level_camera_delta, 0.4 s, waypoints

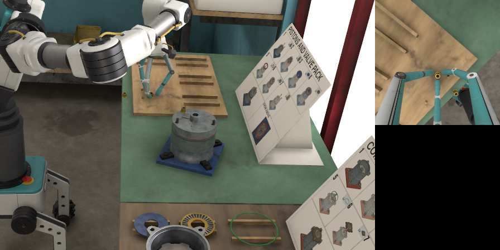R -36 881 1593, 0 100 0, -97 0 -25, 25, tips 0 -19 199, 17 10 199, -16 9 199. Base. Camera 908, 5 53 85, 100 -9 0

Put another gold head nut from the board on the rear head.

R499501500500500500492t500504500i497498500m504498500 B500500500
